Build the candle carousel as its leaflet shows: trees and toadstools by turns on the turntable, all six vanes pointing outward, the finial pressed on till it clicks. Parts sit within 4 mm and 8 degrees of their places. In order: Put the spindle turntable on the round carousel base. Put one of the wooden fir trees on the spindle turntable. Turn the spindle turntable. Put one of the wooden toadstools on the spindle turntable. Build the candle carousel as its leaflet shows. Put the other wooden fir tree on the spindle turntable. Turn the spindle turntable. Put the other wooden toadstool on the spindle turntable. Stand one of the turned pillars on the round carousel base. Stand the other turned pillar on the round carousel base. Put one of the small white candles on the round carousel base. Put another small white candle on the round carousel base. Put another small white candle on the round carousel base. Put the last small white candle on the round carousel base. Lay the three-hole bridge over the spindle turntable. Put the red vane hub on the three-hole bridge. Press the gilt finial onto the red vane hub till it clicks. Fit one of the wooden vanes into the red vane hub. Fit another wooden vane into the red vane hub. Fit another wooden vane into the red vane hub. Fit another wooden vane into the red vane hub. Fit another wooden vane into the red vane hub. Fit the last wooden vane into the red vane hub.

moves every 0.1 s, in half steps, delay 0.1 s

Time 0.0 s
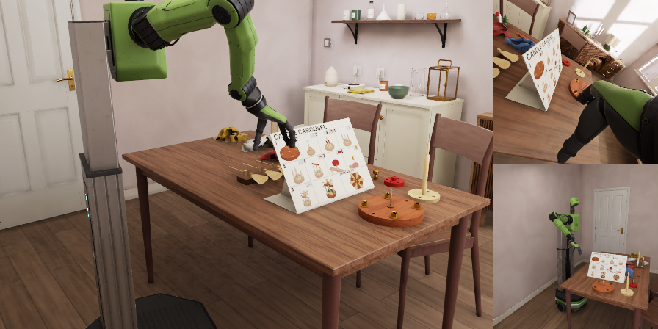C517 R519599615500600500592500538096t515488623i521606624m504606625r487607622e491494558

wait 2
Ri501500500r500489501
Ri502500500m501500500r500458494
Rm502500500r502437467
Rm502500500r503451448
Ri501500500r502480459
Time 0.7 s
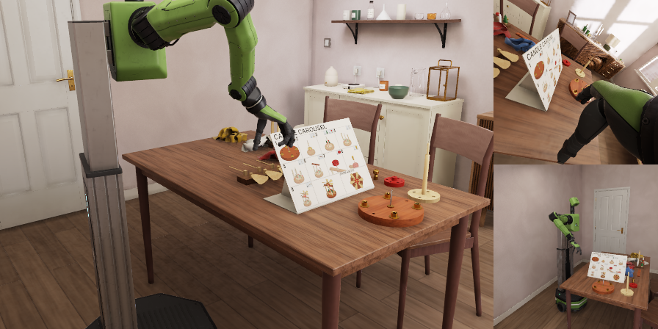C517 R519599615500600500592500539096t515488623i523606624m506606625r489542589e491494558

Rr501497481
Rr500499493
Rt500501500i500499500m500499500r500501495
R504498497502502498500t500509501i500488501m500491500
R509494495503506496500t500511501i500485501m500488500
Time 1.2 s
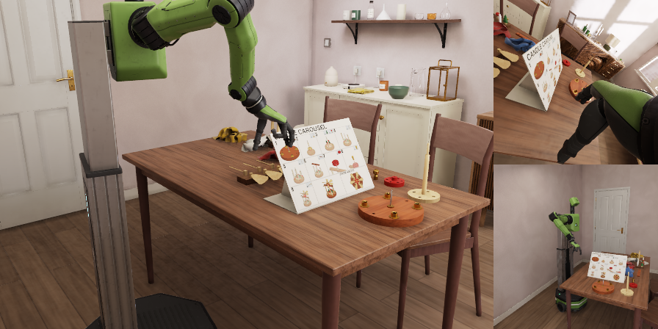C517 R520599615500600500592500538096t515489623i524604625m506605625r490540567e491494558

R515490492505510493500t500514501i500487500m500488500
R519486489507514491500t500512500i500489500m500488500
R522484485509518489500t500512500i500488500m500488500
R528482480510520487500t500513500i500488500m500488500
R531482478512520484500t500512500i500489500m500488500
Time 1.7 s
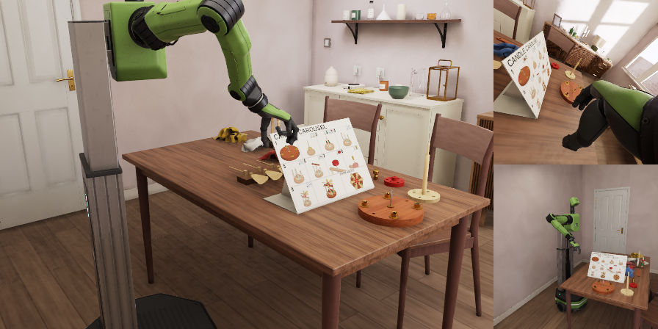C517 R525596612508599506596491527058t515509624i524581625m506585625r490541566e485499551

R535484475512522484500t500510500i500495500m500490500
R537486475510520485500t500502500i500497500m500495500
R539486475508518487500t500502500m500497500
R538488479507514489500t500502500i500497500
R532490482505510489500t501510498i500494499m500494498r500500497
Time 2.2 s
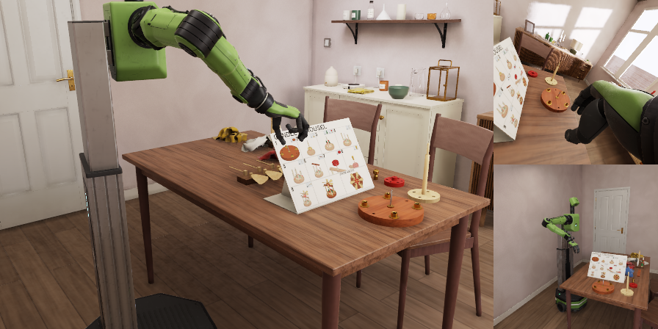C517 R535592606522597513597476508038t515519624i524572625m506573625r490541566e472511542

R522494487503508492500t500503500i500499500m500498500r500499500
Rt500499500i500502500m500501500
Rr500500501
Ri500502500
Rt500499500
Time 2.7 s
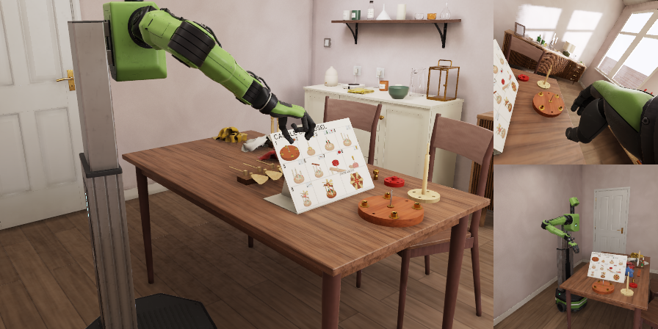C517 R539591604527595513596472503035t515522624i524572625m506572625r490540566e468517540

B504500501
B514500505
R502500502 B528500510
B541501515
B551501519
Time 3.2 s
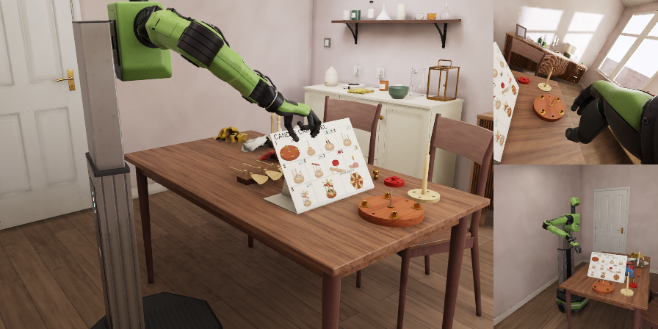C517 R549590611527595514596472505035t515522624i524572625m506572625r490540566e480517546

B558501520
B562501521
B563501522
B560501521
B552501519
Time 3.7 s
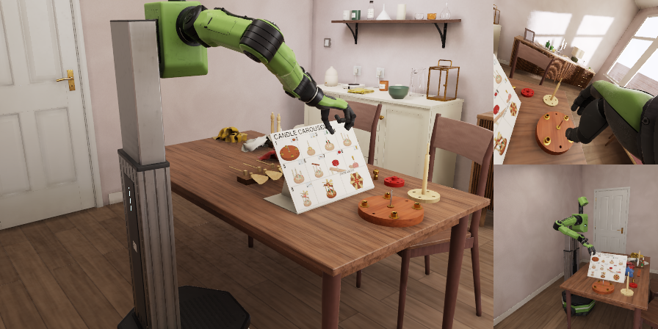C517 R579591634526595516595472512035t515522624i524572625m506572625r490540566e510517562

B542501515
B531500510
B517500505
hold
hold
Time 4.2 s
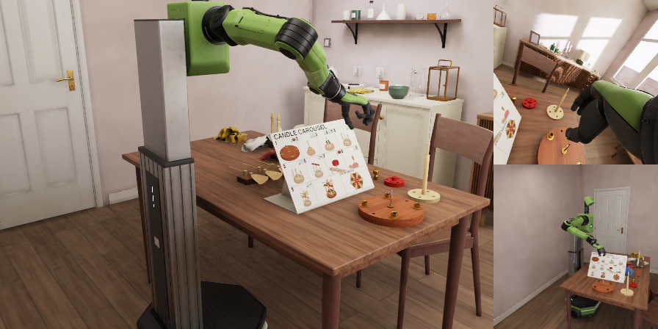C517 R595591649525595517595472516035t515522624i524572625m506572625r490540566e533517576

hold
hold
hold
hold
hold
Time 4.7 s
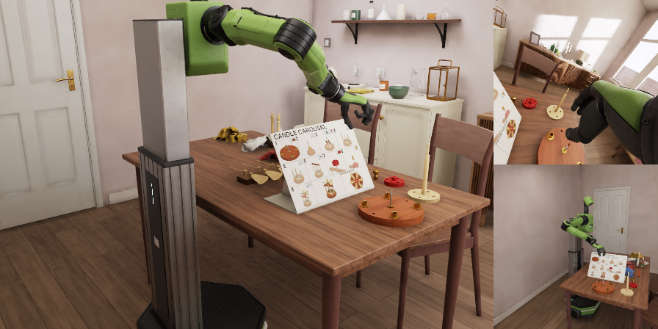C517 R595591649525595517595472516035t515522624i524572625m506572625r490540566e532517576

hold
R498502500
R500510502e500510500
R502520502e502518502
R500530500e502528502
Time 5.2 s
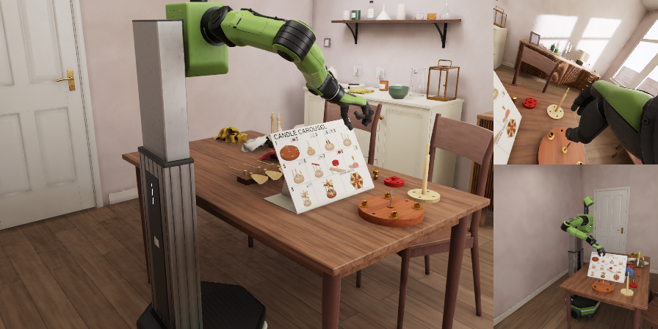C517 R594592649525595517595472516035t515522624i524572625m506572625r490540566e532518576

R500538500e498540498
R500548500e492554497
R500556502e485570494
R500554502e487564496
R500550502e494554499
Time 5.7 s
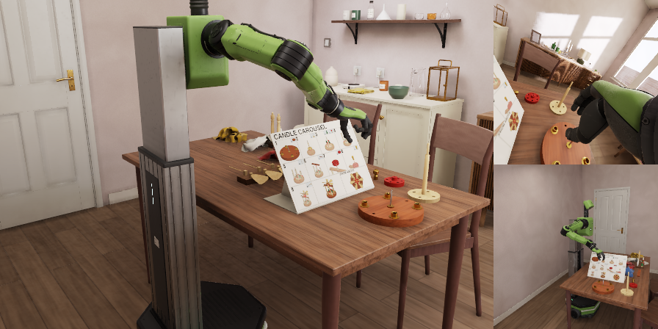C517 R594606648525595518594472516035t515522624i524572625m506572625r490540566e530534575

R503544504e500542500
R503548504e498548500
R501548504e498548500
R500546502e500546500
R500546502e502542500
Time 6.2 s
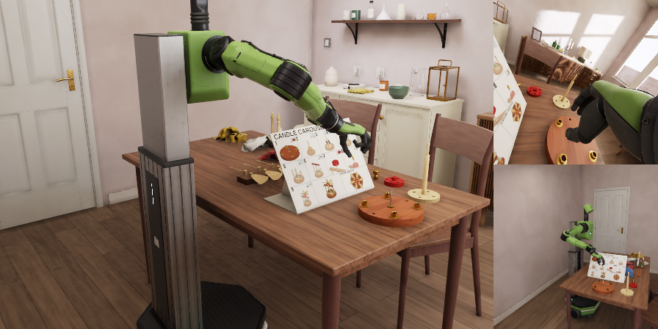C517 R594617648526595518594472517035t515522624i524572625m506572625r490540566e530545575

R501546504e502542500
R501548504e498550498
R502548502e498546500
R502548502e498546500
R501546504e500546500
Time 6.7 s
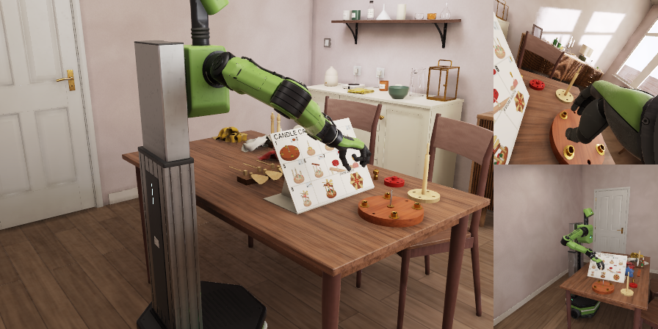C517 R594631648526595518594472516035t515522624i524572625m506572625r490540566e530559575

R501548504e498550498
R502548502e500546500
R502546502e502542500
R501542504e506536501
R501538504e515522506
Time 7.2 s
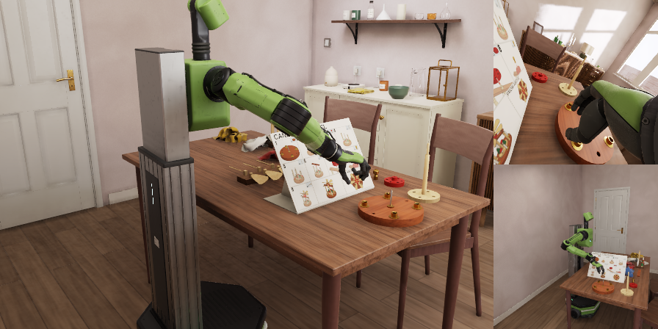C517 R594643648526595518594472516035t515522624i524572625m506572625r490540566e531571575

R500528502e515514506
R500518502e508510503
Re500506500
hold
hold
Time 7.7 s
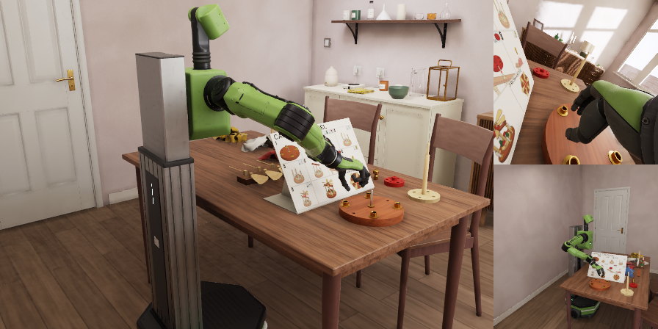C517 R595647649525595517595472516035t515522624i524572625m506572625r490540566e533573576

hold
R512498496504504497500
R523496493509508495500
R535496487513512492500
R544496484515514490500
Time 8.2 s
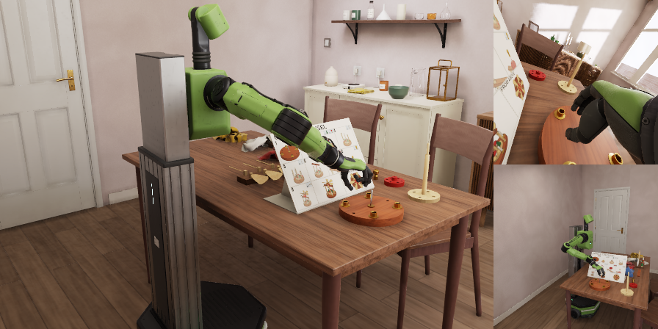C517 R598647648528594520595469511035t515522624i524572625m506572625r490540566e531576575

R556496480517518488500
R566498479518522487500
R572500480520524487500
R577504484520526487500
R583506489519528489500
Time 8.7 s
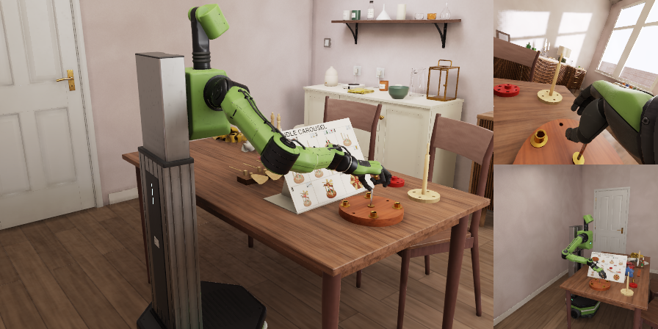C517 R615646643542586529591460488035t515522624i524572625m506572625r490540566e523597577

R588510496519528493500
R596512505518530498500
R599510515516530502500
R601506529515528510500
R600502539514526516500
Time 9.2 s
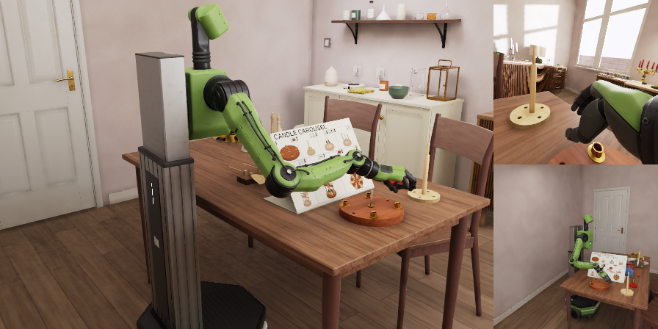C517 R641650645551581530582465456035t515522624i524572625m506572625r490540566e530627608

R591494548511522523500
R578488552510518527500
R559480551506512529500
R544474543504508530500
R529474533503506526500
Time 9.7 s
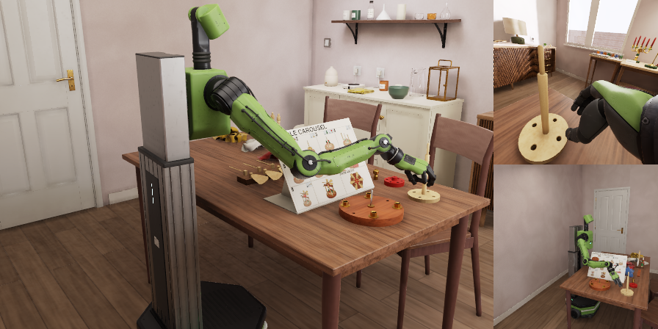C517 R659647660534589530581488442035t515522624i524572625m506572625r490540566e552620638

R515478524503504522500
R508482515500502516500
R505486509499500510500
R503494504501500506500
R500498502
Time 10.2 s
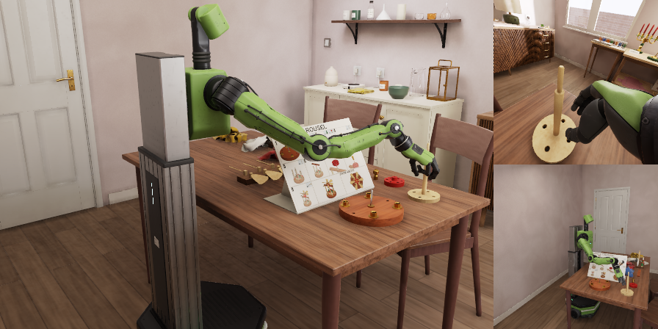C517 R661643664523593530581500441035t515522624i524572625m506572625r490540566e558611645

hold
hold
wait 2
R503508506500496500500
R508516515500494500500
R511522523500492500500
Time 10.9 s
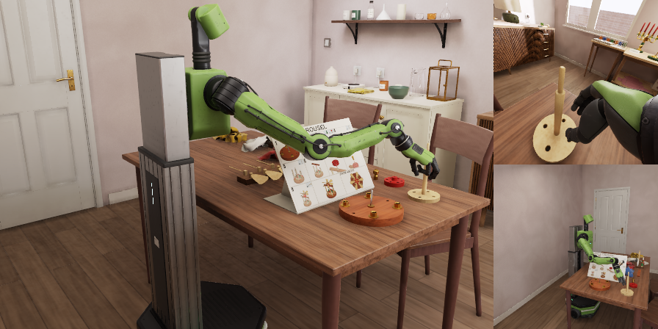C517 R661644664522593530581500441035t515522624i524572625m506572625r490540566e559611646

R513524524500490498500
R513522522500490498500
R513518518500492500500
R510514513500494500500
R505508509500496500500
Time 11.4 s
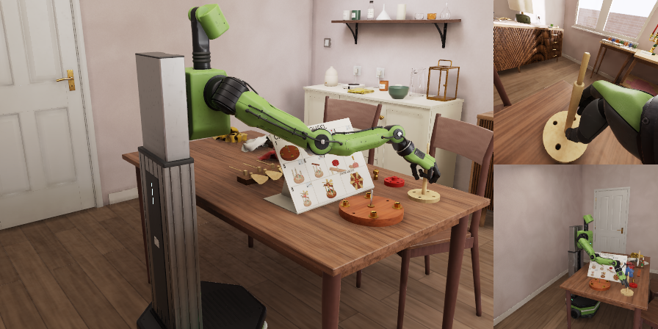C517 R665650670520593532585500448035t515522624i524572625m506572625r490540566e561607651

hold
R500500500
hold
hold
Rt500504500i500496500m500497500
Rm500496500
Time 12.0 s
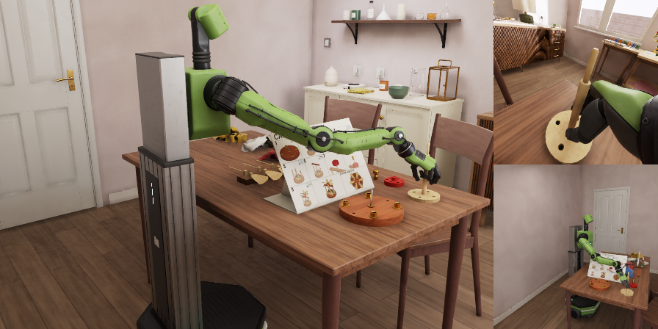C517 R665651671519593532586500449035t515522624i524572625m506572625r490540566e562605652

Rt500504500i500496500m500496500
Rt500504500i500496500m500496500
Ri500496500m500496500
Rt500503500i500496500m500496500
Rt500503500i500495500m500496500
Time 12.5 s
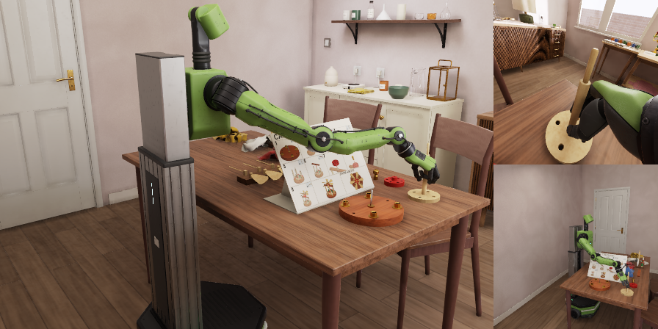C517 R665651671519593532586500449022t515528624i524565625m506565625r490540566e562605652

Rt500504500i500495500m500496500
Ri500495500m500496500
Rt499503500i500495500m500496500
Rt499504500i500499500m500496500
Ri500501500m500496500
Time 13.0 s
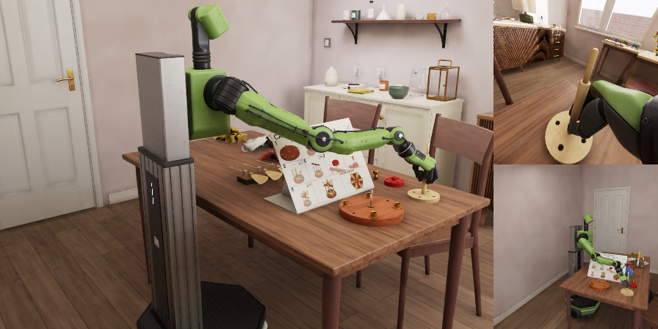C517 R665651671519593532586500449011t515533624i524559626m506559625r490540566e562605652

Rt500501500i500498500m501500500
Rt501505499i499495499m500498499r500500499
Rt501505498m500498498r500500497
Rt501507497m500497498
Rr500500497
Rr500500497
Ri499496498
R500498502r500500497
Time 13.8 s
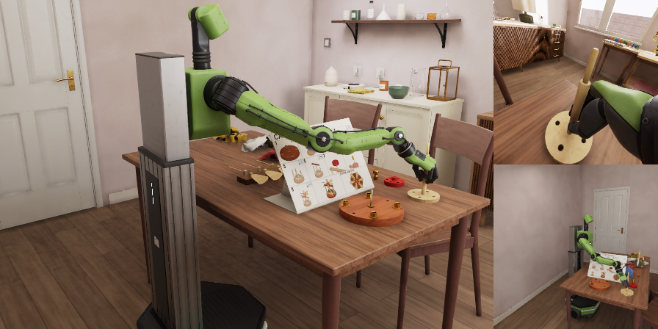C517 R665651671519593532586500449009t515533624i524558626m507558625r490540561e562605652

R500490502
R500480500
R500466498500502500500i500496499r500501498
R499456494500504500500
R500444488500506500500t501508498m499497499
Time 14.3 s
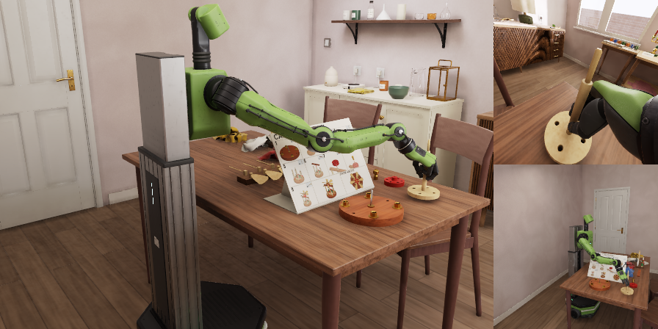C517 R665646671520593532586500448009t515534624i524558625m507558624r490541558e562605652

R499438480500508500500t501509498i499495499m499496499r500501499
R497430474500510500500
R494426473500510500500i498494498r500501499
R495430474500508500500t501510497m500496498r500501499
R495442478500506500500
